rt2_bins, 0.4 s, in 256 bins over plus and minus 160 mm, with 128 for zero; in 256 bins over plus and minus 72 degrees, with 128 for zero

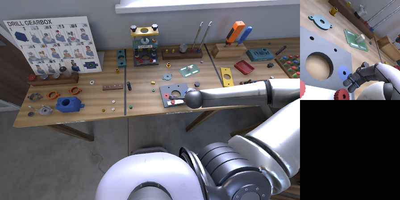R 388 -235 41, 0 0 -100, 86 -52 0, 34, tips 13 16 104, 20 63 105, 5 62 105, -9 34 56. Base. Head -6 63. Camera 112 -9 614, 45 -4 -89, -10 -99 0

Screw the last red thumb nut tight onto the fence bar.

0 128 128 128 128 128 128 157 128 131 128 128 125 128 128 125 128 128 128 128 128 128 128 128 128
